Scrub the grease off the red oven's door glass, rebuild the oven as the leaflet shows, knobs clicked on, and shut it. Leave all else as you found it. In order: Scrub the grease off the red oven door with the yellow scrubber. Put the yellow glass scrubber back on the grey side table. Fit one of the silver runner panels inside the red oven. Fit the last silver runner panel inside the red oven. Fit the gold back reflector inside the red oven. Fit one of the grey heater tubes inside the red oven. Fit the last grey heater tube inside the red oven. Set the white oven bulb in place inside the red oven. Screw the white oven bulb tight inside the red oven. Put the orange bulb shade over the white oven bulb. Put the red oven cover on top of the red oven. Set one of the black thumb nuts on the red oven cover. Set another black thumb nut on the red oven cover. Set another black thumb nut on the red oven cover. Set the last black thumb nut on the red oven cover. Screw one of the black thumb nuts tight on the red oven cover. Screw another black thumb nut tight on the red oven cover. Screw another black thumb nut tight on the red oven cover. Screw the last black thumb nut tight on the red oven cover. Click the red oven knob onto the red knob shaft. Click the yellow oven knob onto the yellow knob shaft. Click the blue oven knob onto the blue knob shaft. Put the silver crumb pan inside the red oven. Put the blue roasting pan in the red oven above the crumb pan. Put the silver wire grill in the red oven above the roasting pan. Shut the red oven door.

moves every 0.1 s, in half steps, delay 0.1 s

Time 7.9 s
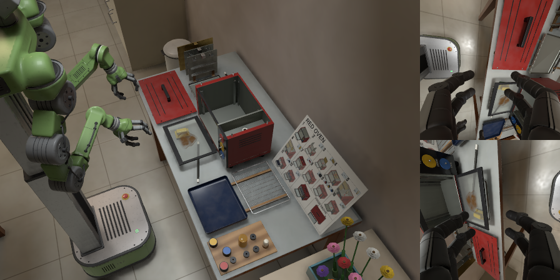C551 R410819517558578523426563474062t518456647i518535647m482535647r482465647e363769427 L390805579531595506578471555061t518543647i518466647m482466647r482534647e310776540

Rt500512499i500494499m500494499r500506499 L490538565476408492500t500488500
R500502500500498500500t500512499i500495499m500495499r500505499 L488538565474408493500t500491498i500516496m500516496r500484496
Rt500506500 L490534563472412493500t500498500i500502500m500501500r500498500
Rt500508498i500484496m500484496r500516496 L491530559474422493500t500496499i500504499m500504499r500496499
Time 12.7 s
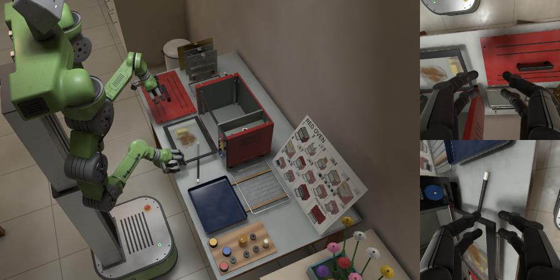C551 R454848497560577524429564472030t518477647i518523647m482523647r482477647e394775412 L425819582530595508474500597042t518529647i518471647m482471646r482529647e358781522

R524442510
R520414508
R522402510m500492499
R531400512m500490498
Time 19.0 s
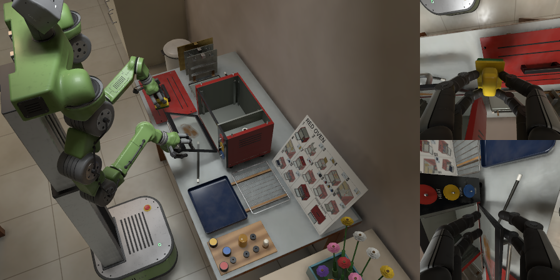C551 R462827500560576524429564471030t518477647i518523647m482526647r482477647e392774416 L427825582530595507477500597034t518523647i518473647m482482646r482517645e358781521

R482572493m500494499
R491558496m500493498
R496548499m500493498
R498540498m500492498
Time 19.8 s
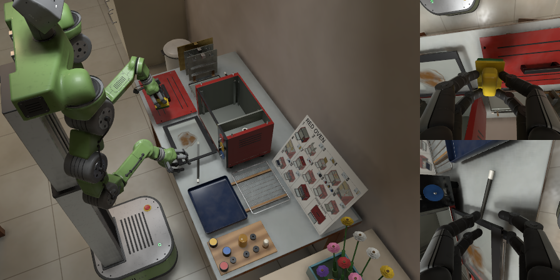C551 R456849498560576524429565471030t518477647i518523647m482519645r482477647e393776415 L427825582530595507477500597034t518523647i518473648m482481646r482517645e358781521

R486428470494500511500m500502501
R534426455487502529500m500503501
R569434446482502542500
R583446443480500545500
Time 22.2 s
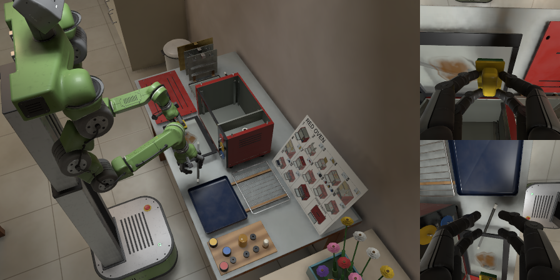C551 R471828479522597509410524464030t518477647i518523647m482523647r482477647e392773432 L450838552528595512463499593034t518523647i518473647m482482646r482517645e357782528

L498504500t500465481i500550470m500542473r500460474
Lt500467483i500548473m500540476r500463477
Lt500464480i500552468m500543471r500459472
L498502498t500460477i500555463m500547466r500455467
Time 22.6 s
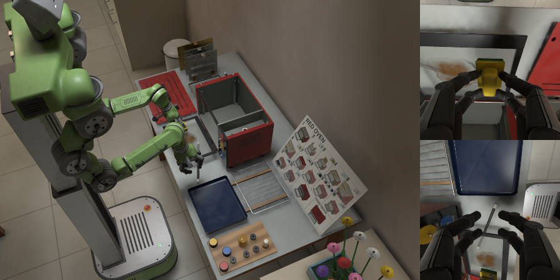C551 R470828479522597509410524464030t518477647i518523647m482523647r482477647e392773432 L450840552529595511463500593034t518523647i518473647m482482646r482517645e357783528

L504504481r500455468
L514506458
L524506434
L533506416
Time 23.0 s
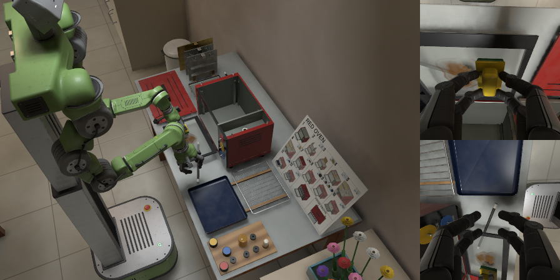C551 R470828479522597509410524464030t518477647i518523647m482523647r482477647e392773432 L453840546529595511463500593034t518523647i518473647m482482646r482517645e358783529

L537506407
L538506405
L538506405
L542506412
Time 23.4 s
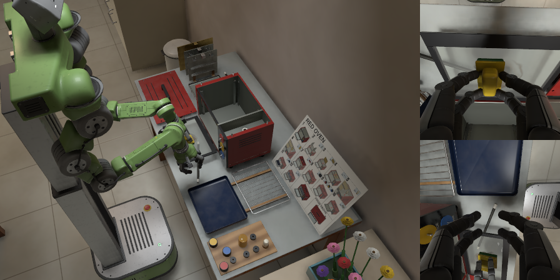C551 R470828479522597509410524464030t518477647i518523647m482523647r482477647e392773432 L460840527529595511463500593034t518523647i518473647m482482646r482517645e365783530

L544506463
L543506520
L515506566
L483506589
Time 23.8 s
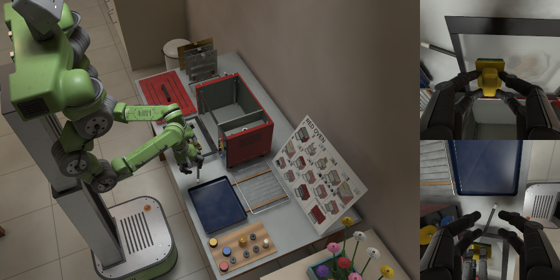C551 R470828479522597509410524464030t518477647i518523647m482523647r482477647e392773432 L469840522529595511463501593034t518523647i518473647m482482646r482517645e375782528

L460508598
L454508601
L454508599
L453508591
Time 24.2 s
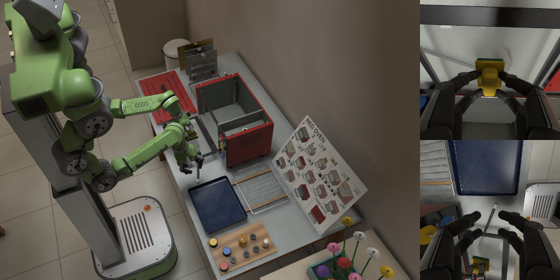C551 R470828479522597509410524464030t518477647i518523647m482523647r482477647e392773432 L463840542529595510463502593034t518523647i518473647m482482646r482516645e369783530

L446508547
L442508495
L470508449
L505508420
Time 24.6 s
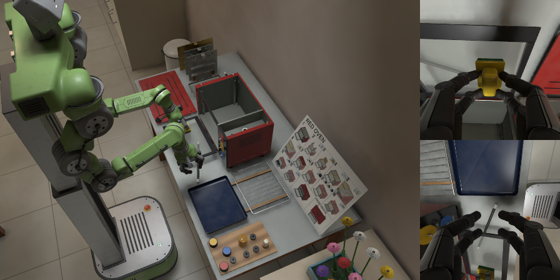C551 R470828479522597509410524464030t518477647i518523647m482523647r482477647e392773432 L453840548529595511463501593034t518523647i518473647m482482646r482517645e360783529

L529508407
L538508403
L538508405
L539508409
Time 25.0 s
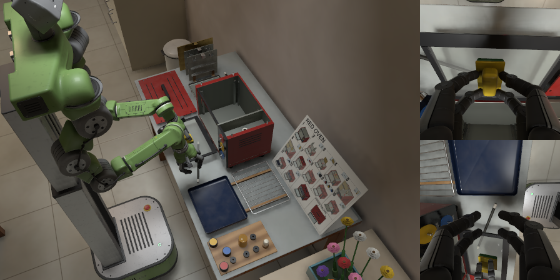C551 R470828479522597509410524464030t518477647i518523647m482523647r482477647e392773432 L459840529529595511463500593034t518523647i518473647m482482646r482517645e364783530

L548508446
L557506491
L529506543
L489506580
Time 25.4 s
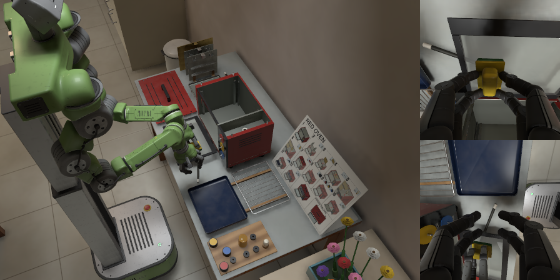C551 R470828479522597509410524464030t518477647i518523647m482523647r482477647e392773432 L470840521528595511463501593034t518523647i518473647m482482646r482517645e375782528

L464506595
L456506600
L454506599
L457506594
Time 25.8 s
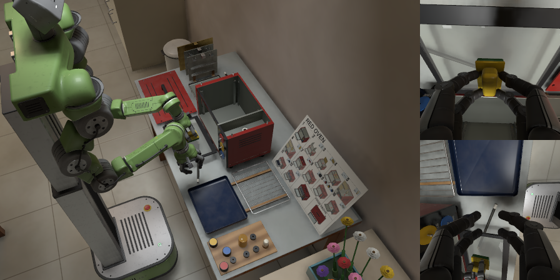C551 R470828479522597509410524464030t518477647i518523647m482523647r482477647e392773432 L464840540529595510463501593034t518523647i518473647m482482646r482517645e370783530

L464508576
L474508556
L484508532
hold
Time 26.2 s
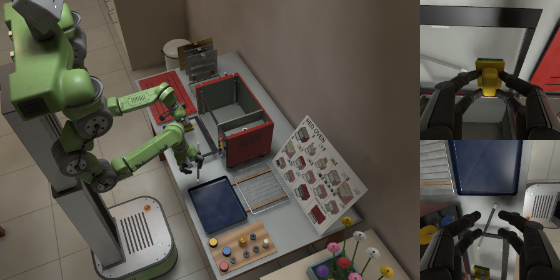C551 R470828479522597509410524464030t518477647i518523647m482523647r482477647e392773432 L458840554529595510463501593034t518523647i518473647m482482646r482517645e365783530

hold
hold
R482508512502500491500 L493486505
R462518526506500480500 L488466511502502500500
R436528539512500467500 L467450529502506500500t500462479i500553467m500544470r500457471
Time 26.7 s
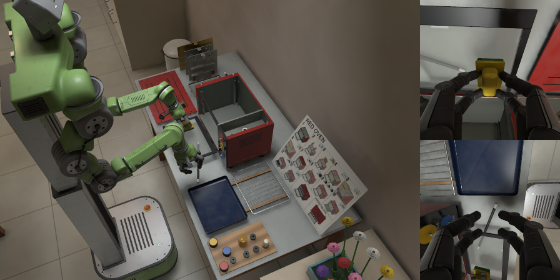C551 R469829480524596510411526464030t518477647i518523647m482522647r482477647e391773430 L457839555528595511462501593034t518523647i518473647m482482646r482517645e365783530

R420536548518500458500 L437452551502510500500t500468484i500546475m500538478r500464479
R415546553520500455500 L414460570502512500500i500546476
R424556551519500460500 L407472577500512500500t500465481i500550471m500542473r500460474
R461566540515498475500 L411480578500512500500t500462479i500553466m500545469r500456470
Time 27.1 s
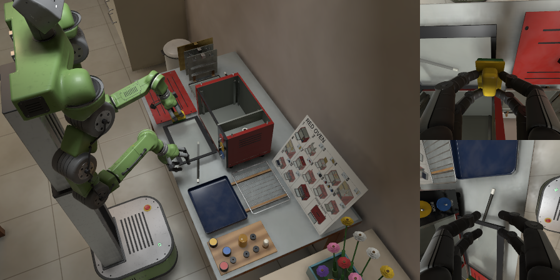C551 R455836490550585518421553468030t518477647i518523647m482523647r482477647e388773412 L446830565530595510468500595034t518523647i518473647m482482646r482517645e358781527

R501570526508498488500 L421484575502510502500t500460477i500555464m500547467r500455468
R532548520 L440490557502508502500
R545514520 L458492537
R533466514 L477494517500502502500t500463479i500553467m500545470r500457471
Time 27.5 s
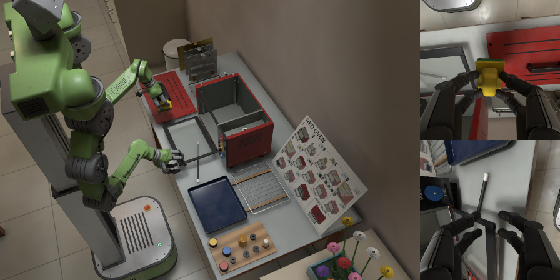C551 R454848497560576523429564471030t518477647i518523647m482523647r482477647e394776413 L430826579531595507476500597034t518523647i518473647m482482646r482517645e357780521

R518428507 Lt500468484i500546475m500538478r500464479
R515406505 Lt500470486i500544478m500535480r500467481
R522404508502500500500m500493499
R531406514m500492498 L500500500
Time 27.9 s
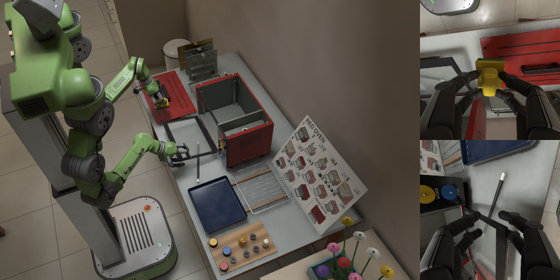C551 R459837499560577524429564471030t518477647i518523647m482529648r482477647e392775415 L427826582530595507477500597034t518523647i518473647m482482646r482517645e357780521

R540410519500500500500m500490498
R551416523499500504500m500489497
R560424525496500509500m500489497
R569432529490502522500m500489497
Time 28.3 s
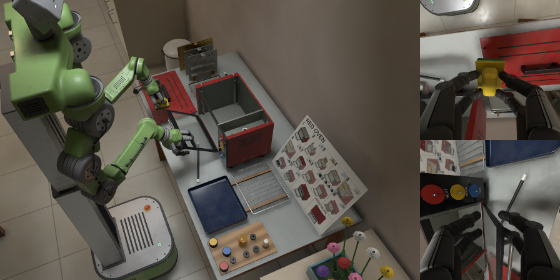C551 R467819502558578524428563471030t518477647i518523647m482527647r482477647e392774421 L427826582530595507477500597034t518523647i518473647m482481646r482517645e358780521

R573444530486502531500m500490498
R562458527486500531500m500491498
R545472520489500527500
R522484510495500515500
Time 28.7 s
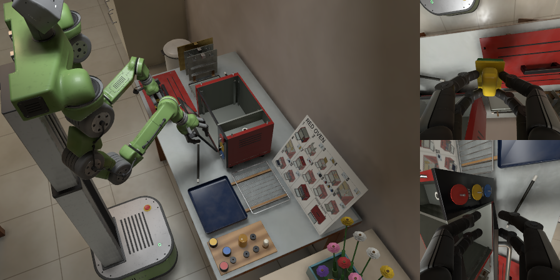C551 R481808508542589517418546467030t518477647i518523647m482520646r482477647e405773442 L427826582530595507477500597034t518523647i518473647m482481646r482517645e357780521

Rm500496499e513488514
R495496497m500498499
Rm500500499
Rm500501500
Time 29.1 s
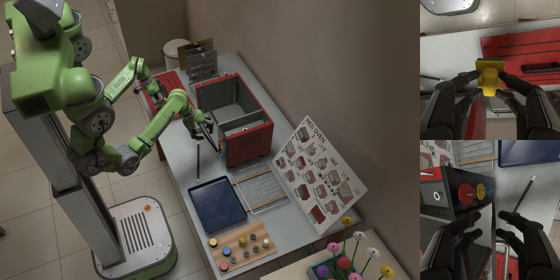C551 R484806509536592515415539466030t518477647i518523647m482518645r482477647e410770446 L427826582530595507477500597034t518523647i518473647m482481646r482517645e357779521

Rm500502501
Rm500502501
Rm500502501 L503500493
Rm500502501 L510504476
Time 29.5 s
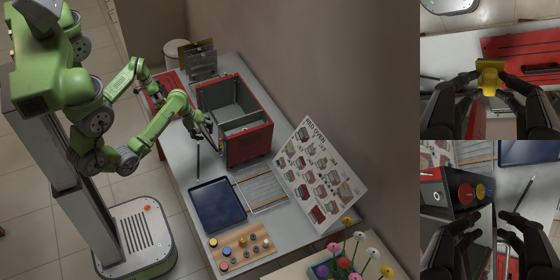C551 R484806509536592515415539466030t518477647i518523647m482520646r482477647e410770446 L427826582530595507477500597034t518523647i518473647m482481646r482517645e357780521

L519512451
Rm500501500 L531522429
L545534416t500469485i500546476m500538478r500464479
L558548413t500465482i500550471m500542474r500460475
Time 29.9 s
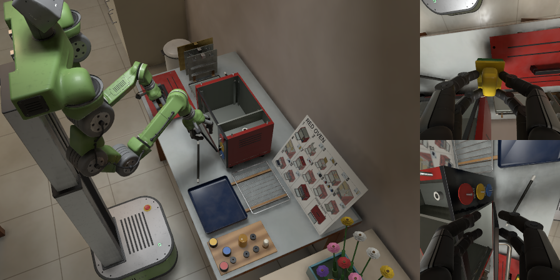C551 R484806509536592515415539466030t518477647i518523647m482523647r482477647e410770446 L431829573529595507477500597034t518523647i518473647m482481646r482517645e353779520

L568560421t500462479i500554466m500546469r500457470
L571570435t500461477i500555463m500547466r500455467
L565572455
Rm500497499 L546566477r500455468
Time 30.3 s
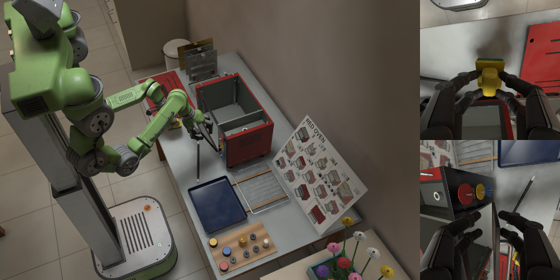C551 R483806509536592515415539466030t518477647i518523647m482525647r482477647e410770446 L445841556529595508477499597034t518523647i518473647m482482646r482516645e354781526

L527554493
L512536500
Rm500497500 L502522500
Rm500496500 Lt500462478i500554465m500546468r500457470
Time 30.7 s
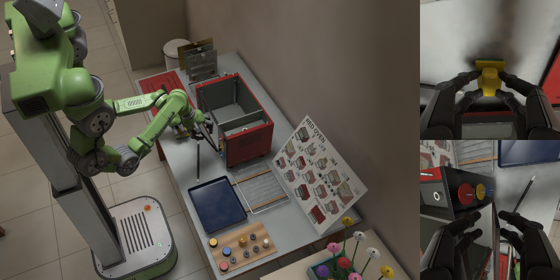C551 R484806509536592515415539466030t518477647i518523647m482524647r482477647e410770446 L452853553530595507477500597034t518523647i518473647m482482646r482516645e360782528

Lt500462479i500554466m500545469
Lt500461477i500555463m500547466r500455468
Rm500497499
Lt500474489i500538483m500532484r500470484
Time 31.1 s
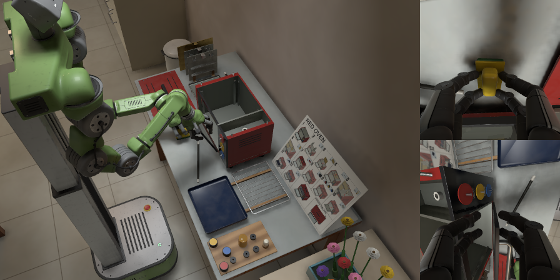C551 R483806509536592515415539466030t518477647i518523647m482523647r482477647e410770446 L452853553530595507477500597034t518523647i518473647m482482646r482517645e360782529

Lt500495499i500507499m500506499r500494499
Rm500497499 Lt500501500i500499500m500499500r500501500
L496504499t500502500i500498500m500499500r500501500
Lt500503500i500497500m500499499r500501499
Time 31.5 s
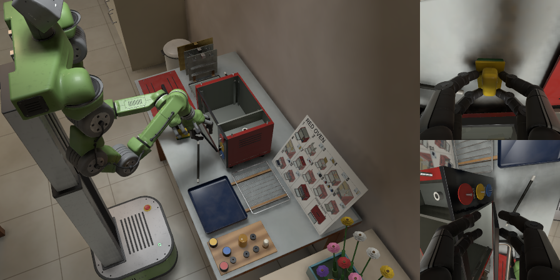C551 R483806509536592515415539466030t518477647i518523647m482523647r482477647e410770446 L452853553530595507477501597034t518523647i518473647m482480647r482519646e360782529

Lt500504500i500496500m500498499r500501499
L494496499t500506500i500493500m500492500r500508500
L489476498t500506500i500493500r500510500
L484454499i500497500r500507501
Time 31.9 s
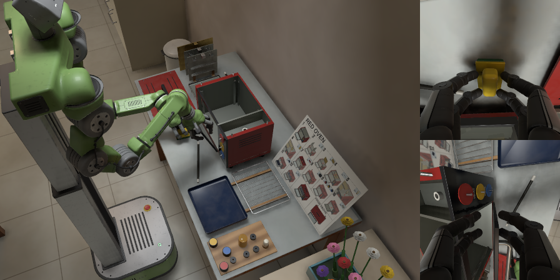C551 R484806509536592515415539466030t518477647i518523647m482523646r482477647e410770446 L452853553530595507477500597041t518527647i518470647m482477646r482522645e360782528

L476438501t501500500i500502500
L463434511t500498500i500505500
L447434533t500498500
R491504496501500496500m500498500 L433438554
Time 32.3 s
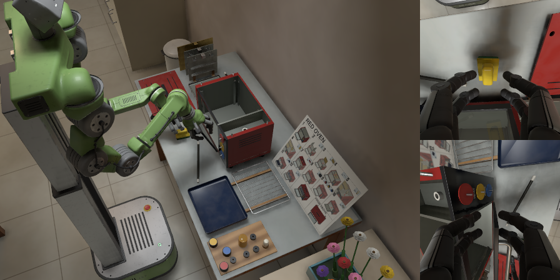C551 R484806509536592515415539466030t518477647i518523647m482522646r482477647e410770446 L447842554530595507477500597045t519530647i518469647m482472646r482529646e355781526

R473512489507500484500 L427442575
R451526479511500473500 L435448592500504502500e518502476
R431542469513500465500m500499500 L453452605503510504500e550508505
R424556466514500467500 L477450612505524507500e574506545
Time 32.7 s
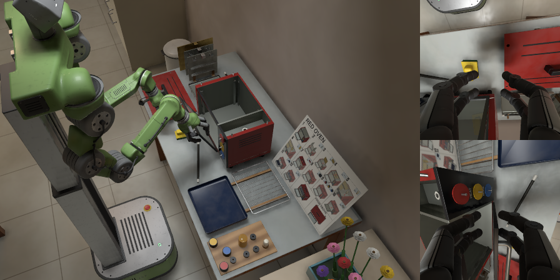C551 R479809507546587518419549467030t518477647i518523647m482522647r482477647e402773438 L433829569530595506478501598041t518529647i518471647m482472646r482529646e352780520

R431568471510500480500m500500499 L508444613507542513500e590498584
R442580477506500491500 L532440612509556517500
R456586482 L548436609510566518500
R464588485m500496499 L553434604510570520500
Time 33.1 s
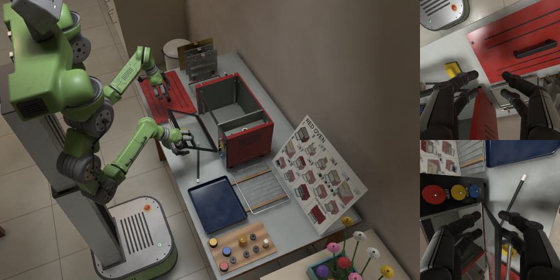C551 R464823501560577524429564471030t518477647i518523647m482525647r482477647e392774418 L433818592525597503506496600041t518529647i518471647m482472646r482529646e370779535

R474582491 L554432599510572520500
R484572493m500494499 L553432596512572518500
R491560496m500493499 L551430596512572518500
R493550497m500492499 L549434592512570518500
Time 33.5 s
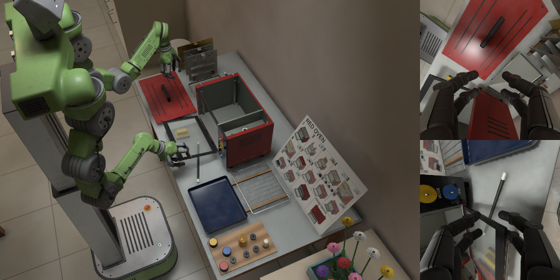C551 R459840499560577524429564471030t518477647i518523647m482527647r482477647e392776415 L445804614511599500556494583041t518529647i518471647m482472646r482529646e390767559

R496540499 L548438586509566517500
R489526494m500492499 L541448575509558515500
R469506486 L527462554508542511500
R459482469502504502500m500501500 L514478530505526505500
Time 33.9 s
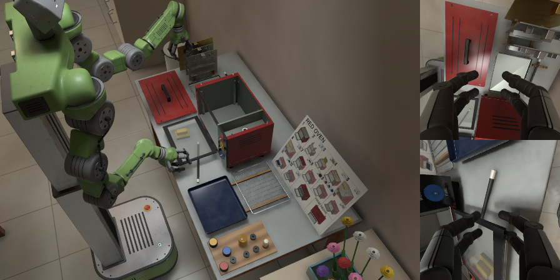C551 R457849499560576524429565472030t518477647i518523647m482520646r482477647e393777415 L455791633499600503588499548041t518529647i518471647m482472646r482529646e406748575

R477450458507516505500m500504501 L504488509504512501500
R513436442512532510500m500503500
R557454426520550517500
R587472414527564521500 L500500498
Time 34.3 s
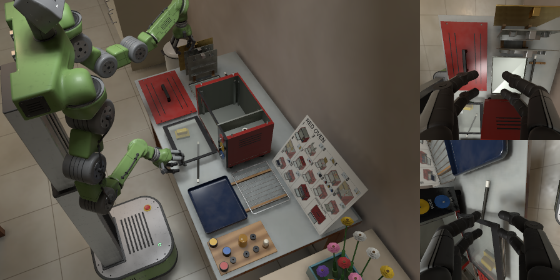C551 R454841491560578521424563483030t518477647i518523647m482522647r482477647e391773407 L457788637497600506593501537041t518529647i518471647m482472646r482529646e408743578

R598482407529570521500
R600482407529572521500
R600480407527572521500
R598480405527572521500
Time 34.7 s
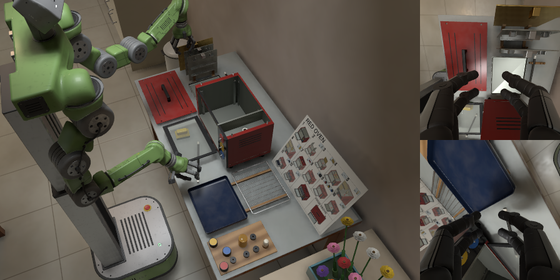C551 R473837471554584510419548534030t518477647i518523647m482523646r482477647e377773420 L457789637497600506593500537041t518529647i518471647m482472646r482529646e409744577

R595480400527572521500
R592480396526572519500
R585478392524576518500
R578478387524578518500
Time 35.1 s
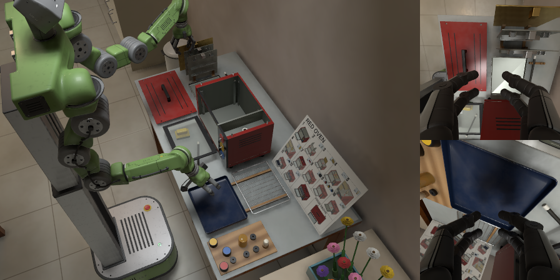C551 R492833451544590502443525578030t518477647i518523647m482523646r482477647e389777436 L457789637497600506593500537041t518529647i518471647m482472646r482529646e408744577

R573476384522578516500
R564476381520578517500
R555474377517580515500
R549472374515582513500
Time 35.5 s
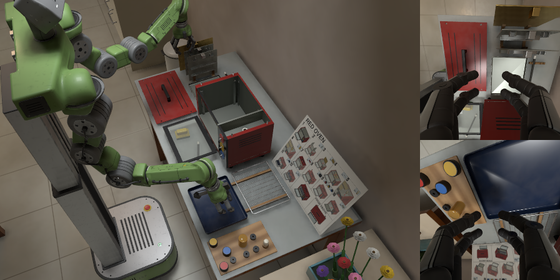C551 R507828427532595497494505600030t518477647i518523647m482523646r482477647e411777437 L457789637497600506593500537041t518529647i518471647m482472646r482529646e408744577

R542472372515580513500
R534472371513580512500 L498498498
R524472371509580513500
R516474373506576511500
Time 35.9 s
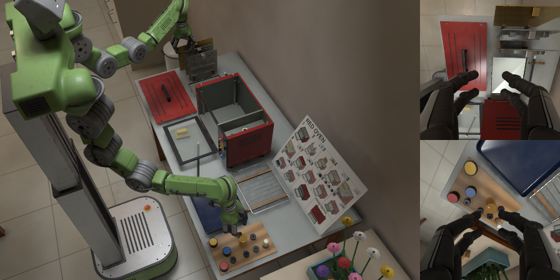C551 R516823400519598493551496586030t518477647i518523647m482523646r482477647e431772428 L457789637497600506593500537041t518529647i518471647m482472646r482529646e408744577

R511474378504570509500
R506476395502562510500
R503482424501546506500
R501488455501528504500
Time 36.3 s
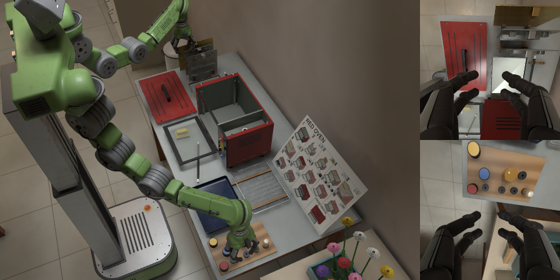C551 R518818374507599491587499549030t518477647i518523647m482523646r482477647e445762415 L457789637497600506593500537041t518529647i518471647m482472646r482529646e408744577

R499494482
R497496496498502500500
hold
hold
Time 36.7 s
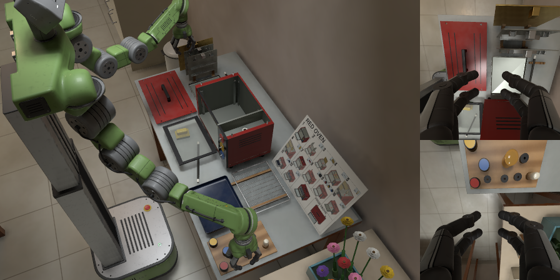C551 R518817368503600491593500537030t518477647i518523647m482523646r482477647e449759412 L457789637497600507593500537041t518529647i518471647m482472646r482529646e408744577

hold
hold
L496498499
hold
R498496500 L496498499
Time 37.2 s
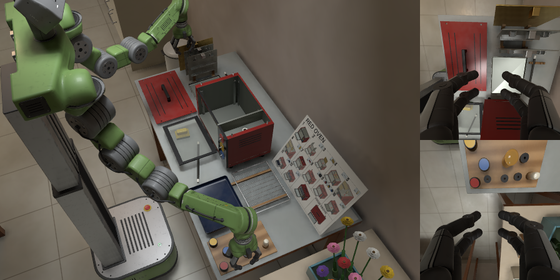C551 R518817368503599490593500537030t518477647i518523647m482523646r482477647e449759412 L457789637497600507593500537041t518529647i518471647m482472646r482529646e408744577

hold
hold
hold
B505501500
B515504500
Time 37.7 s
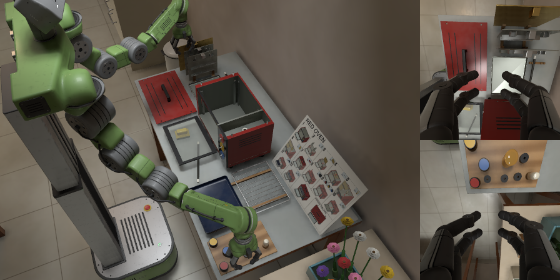C551 R518817368504599490593500537030t518477647i518523647m482523646r482477647e449759412 L457789637497600507593500537041t518529647i518471647m482472646r482529646e408744577

B527507500
B536509500
B542511500
B544511501
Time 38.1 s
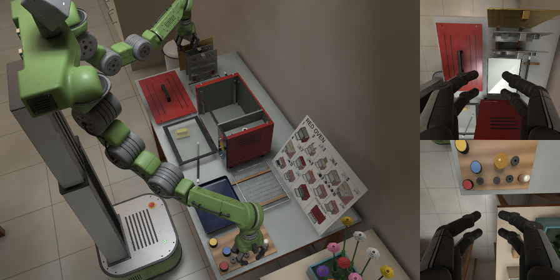C551 R526816373504599490593500537030t518477647i518523647m482523646r482477647e457759418 L464788642498600507593500537041t518529647i518471647m482472646r482529646e417744583

B541511501
B534509500
B524506500
B513503500
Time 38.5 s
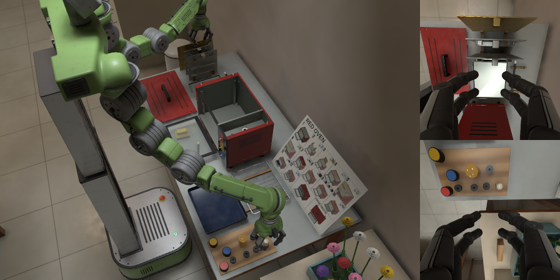C551 R542817386503599490593501538030t518477647i518523647m482523646r482477647e471759429 L481789655497600506593501537041t518529647i518471647m482472646r482529646e431744594

hold
hold
hold
hold
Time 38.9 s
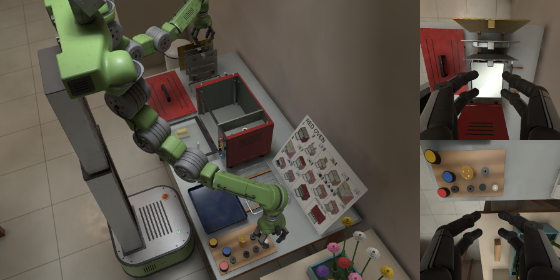C551 R543816386504599490593500537030t518477647i518523647m482523646r482477647e474760430 L482788656497600507593500537041t518529647i518471647m482472646r482529646e433744596

hold
R503500504
hold
hold
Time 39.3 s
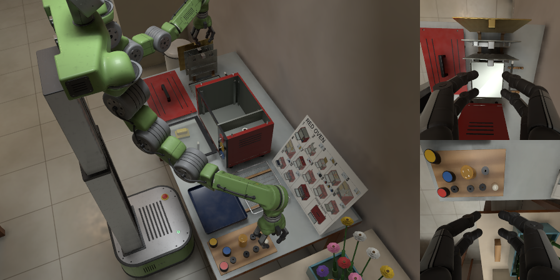C551 R544817387503599490593501537030t518477647i518523647m482523646r482477647e474759430 L483789656497600506593500537041t518529647i518471647m482472646r482529646e433744596

hold
hold
L498516500502500500500t500496500i500504500m500503500r500497500
L498538502502500502500t500495500i500505500m500504500r500495500
